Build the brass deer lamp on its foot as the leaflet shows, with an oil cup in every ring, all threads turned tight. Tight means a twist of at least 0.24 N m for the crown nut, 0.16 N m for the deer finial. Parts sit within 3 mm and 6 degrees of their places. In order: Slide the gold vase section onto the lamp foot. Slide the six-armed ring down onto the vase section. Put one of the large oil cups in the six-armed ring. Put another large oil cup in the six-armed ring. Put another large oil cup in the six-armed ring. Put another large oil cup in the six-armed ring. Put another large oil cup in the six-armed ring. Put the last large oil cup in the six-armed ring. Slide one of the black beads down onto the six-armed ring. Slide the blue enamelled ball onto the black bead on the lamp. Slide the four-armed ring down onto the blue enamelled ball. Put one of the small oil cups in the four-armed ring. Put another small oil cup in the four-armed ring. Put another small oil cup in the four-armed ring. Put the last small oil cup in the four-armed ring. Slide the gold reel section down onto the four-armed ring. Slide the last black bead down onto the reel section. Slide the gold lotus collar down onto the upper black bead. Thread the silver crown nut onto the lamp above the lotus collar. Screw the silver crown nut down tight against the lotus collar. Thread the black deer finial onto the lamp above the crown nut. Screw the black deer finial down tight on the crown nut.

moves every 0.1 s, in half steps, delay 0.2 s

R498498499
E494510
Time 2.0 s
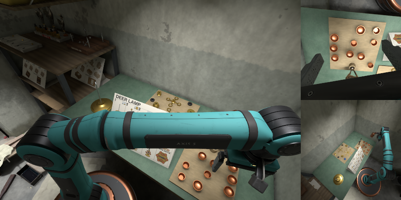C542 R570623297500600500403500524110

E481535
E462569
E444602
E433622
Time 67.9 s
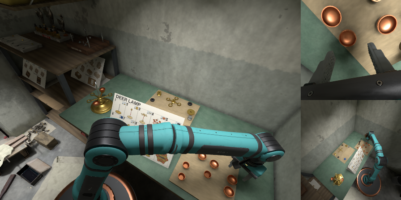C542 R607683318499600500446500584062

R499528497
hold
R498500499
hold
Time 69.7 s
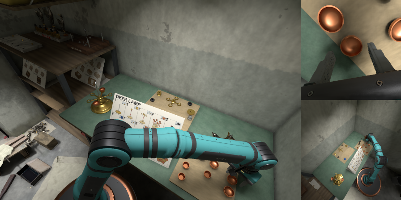C542 R607692317500600500446500584062

R497526498
R498516499
R498508499
R498502499
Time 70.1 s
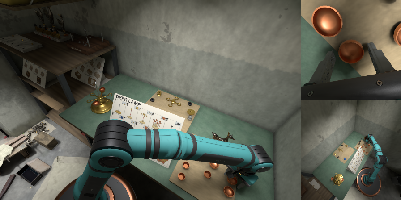C542 R607698317500600500446500584062

hold
R498498499500500500472
hold
hold
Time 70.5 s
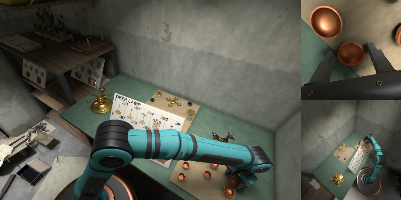C542 R607698317500600500446500584058

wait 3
R497486498
R497474498
R497448498
R498426499
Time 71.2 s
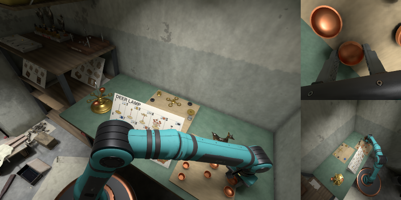C542 R607698317500600500446500584045

R498396499
R498376499
R498364499
R497360501
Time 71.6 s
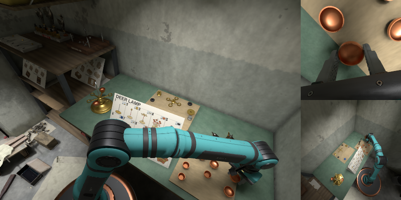C542 R607684317500600500446500584045

R494360501
R490362505
R474366514
R460374525
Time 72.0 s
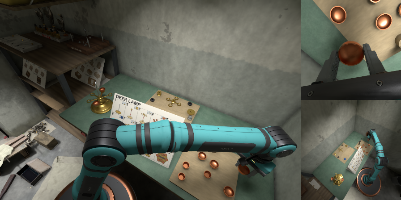C542 R607660318500600500446500584045

R439386539500502500500
R423400550
R407418560
R397436565
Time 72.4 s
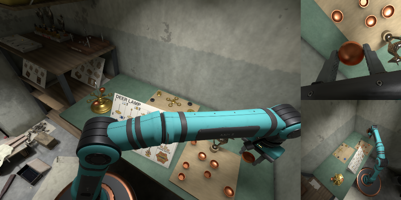C542 R600639323500600500446500584045

R392454569
R389464572
R388476573
R384484576502502501500
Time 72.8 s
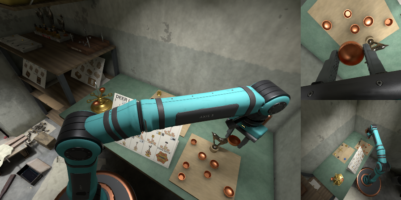C542 R582629334500600499447501585045

R384490576
R384494576
R385496575
R385496575
